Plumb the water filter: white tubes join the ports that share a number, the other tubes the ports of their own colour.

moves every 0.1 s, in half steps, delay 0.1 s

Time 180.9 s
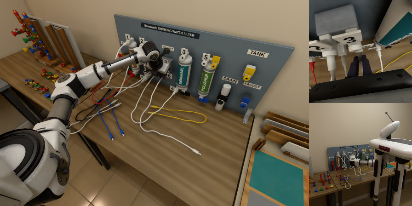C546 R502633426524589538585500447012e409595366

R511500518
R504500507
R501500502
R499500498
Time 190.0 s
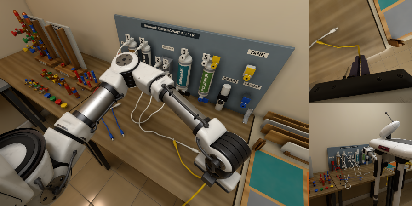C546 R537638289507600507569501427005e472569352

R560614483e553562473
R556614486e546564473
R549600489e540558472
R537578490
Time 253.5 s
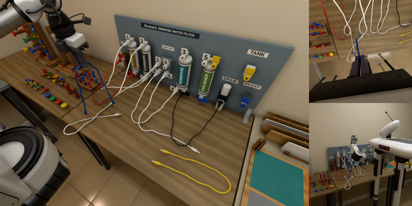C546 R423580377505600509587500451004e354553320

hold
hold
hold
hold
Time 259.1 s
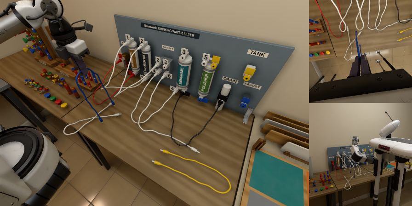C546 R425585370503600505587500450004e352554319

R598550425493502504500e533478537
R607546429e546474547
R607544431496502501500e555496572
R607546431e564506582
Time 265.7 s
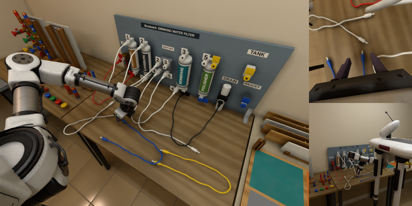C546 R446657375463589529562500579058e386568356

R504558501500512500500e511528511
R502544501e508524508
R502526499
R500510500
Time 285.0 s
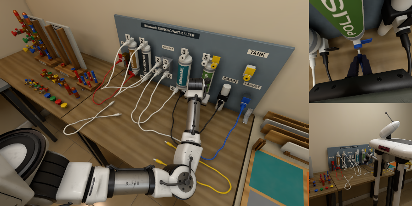C546 R549653393525588540584500446012e508624286

R507500509
hold
hold
R501498502
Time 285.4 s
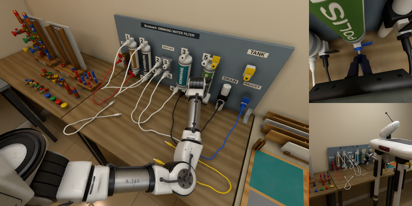C546 R550653394525588539584500446012e508624287

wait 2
R507498510
R514500521
R518500528
R521500530
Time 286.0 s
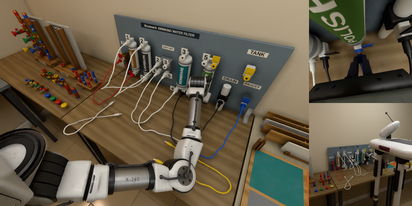C546 R551653395524589538584500446012e508623289

R521500530
R517500524507502494500
R510500514
R505500505
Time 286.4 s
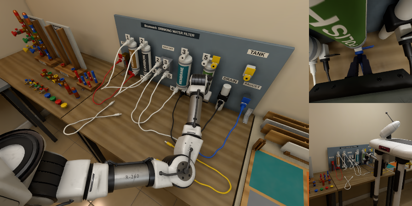C546 R552653396524590537584500446012e508621292

R502500499
R499500496e500504485
hold
hold
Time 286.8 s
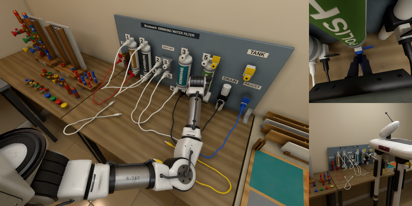C546 R552653396526588539584500446012e508623290

hold
R499498498500500500513
hold
hold
hold
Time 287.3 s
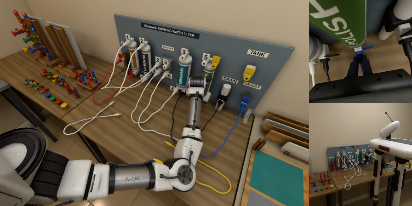C546 R552653396526588540584500446021e508622289

R497498497500498500500
R487480485500490500500
R475460470502480499500
R459454449502460499500
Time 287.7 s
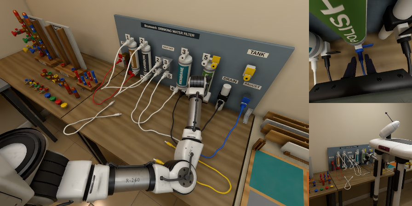C546 R550650394524588541586500449025e509623288

R444464434502442501500e499510421
R436480424502432501500e493516415
R430494420501430502500e488518420
R427504416498430501500e482522428
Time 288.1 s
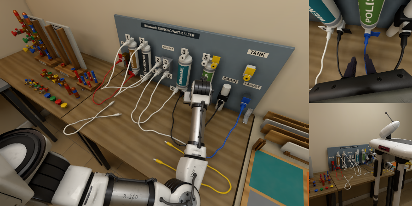C546 R539644381507587549599500486025e509624274

R426508413496430501500e480522435
R425512409496432501500e478520436
R424514407496432501500e477518438
R424514407496434501500e476516442
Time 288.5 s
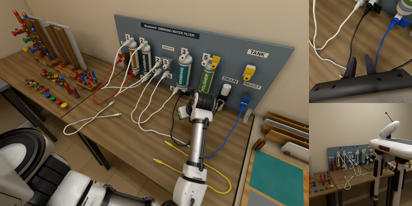C546 R525646363486588545595499532025e505629260

R426514406496434501500e475516449
R430520412496434501500e478510452
R439524421499436502500e488486449
R458528445499448502500e496478462
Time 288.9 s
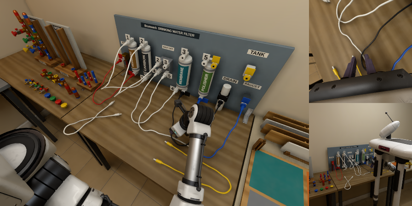C546 R511649345468589533572499570025e500632248

R476528467499464502500e502476477
R490520486498480501500e504486491
Re503492497
hold
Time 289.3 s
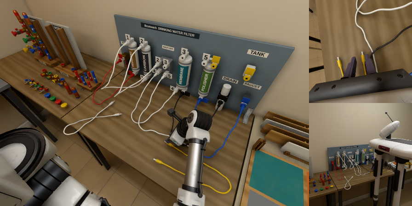C546 R506653339461589525554500584025e499628243

hold
hold
R504520501500504500500
R509540502500508500500
R509556502500508500500
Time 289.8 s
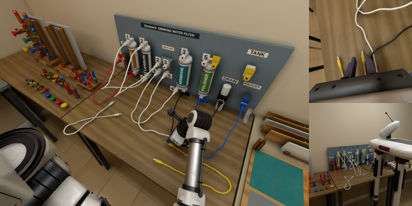C546 R506654339462589525555500584025e499628243

R506558500500506500500
R502552499e486518495
R502540499
R500524500
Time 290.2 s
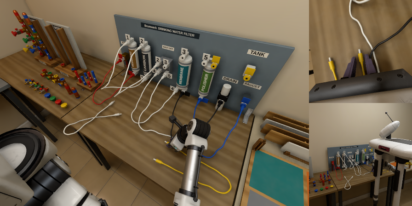C546 R508666339462589527558500581025e496634242

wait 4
R498504501500500500475
hold
hold
hold
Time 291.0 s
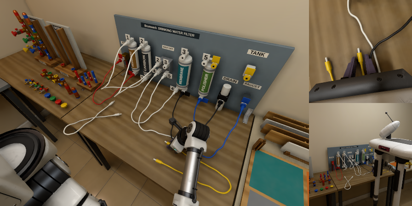C546 R508668339463589528559500581025e495634242

hold
hold
hold
hold
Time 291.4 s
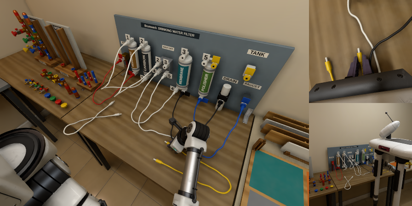C546 R508668339463589527559500581012e495634242

R498488501498502501500
R498458501500506500500
R505420505500522500500
R517396510500542500500e516466489
R530388519501558502500e521458492
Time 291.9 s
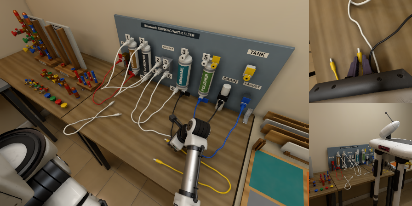C546 R508660340465589529564500577012e496632241

R542392526502564501500e524452497
R554398531502566499500
R561400533500566500500
R565402532500566500500
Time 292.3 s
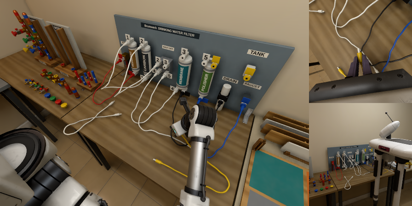C546 R516639344479588542590500544012e501623241

R566404529500568500500e533430520
R570406528499564498500e532424524
R579406530499558498500e532418535
R594418532499550498500e529426546
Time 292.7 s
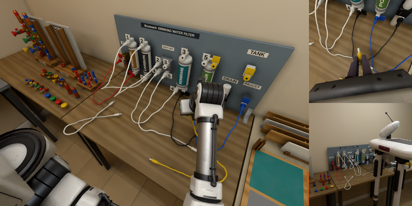C546 R529619350500589546600500500012e508609246

R611436534502540499500e525436553
R624456534502536499500e520446559
R632470534499536498500e518450566
R632478534499536498500e515452570
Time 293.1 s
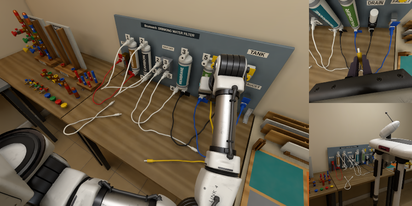C546 R550605357513589545596501471012e513595256

R627480531499536498500e511456578
R608482530499530498500e505458571
R577490531499518498500
R544498525499508498500
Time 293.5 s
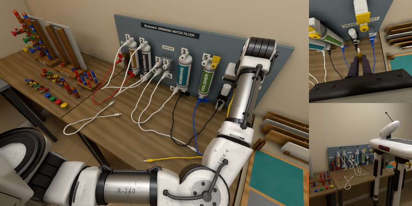C546 R574600364523589540586501449012e516586272

R520502513
hold
R499502498499500498500
hold
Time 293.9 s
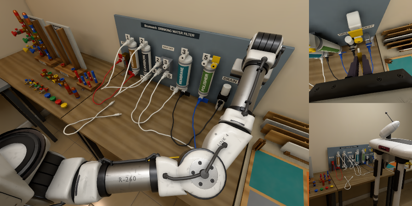C546 R580600367525589539584500446012e516583278

hold
hold
R509498504
R517498508502500499500
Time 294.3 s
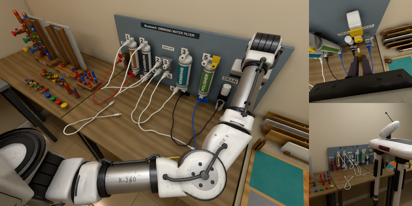C546 R580600367526589539584500446012e516584277

R518498512
R514500513
R510498514
R506500513
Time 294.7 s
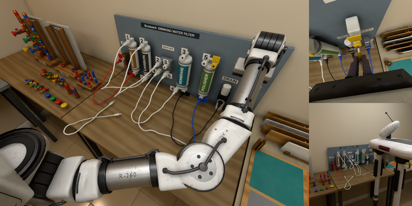C546 R584600370526588540584500446012e516583281

R505500511
R507500509
hold
hold
